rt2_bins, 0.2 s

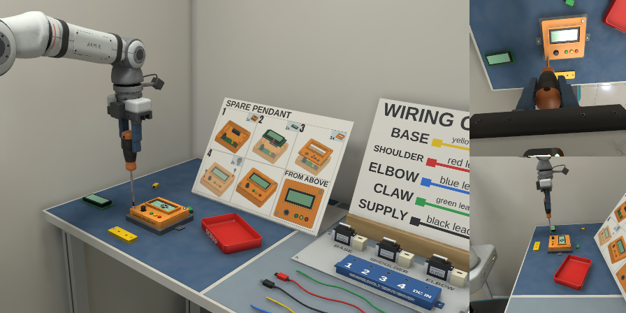R 547 51 204, 0 0 -100, -8 -100 0, 31. Camera -247 -787 566, 79 52 -32, 56 -83 2

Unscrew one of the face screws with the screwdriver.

0 128 128 132 128 128 126 205
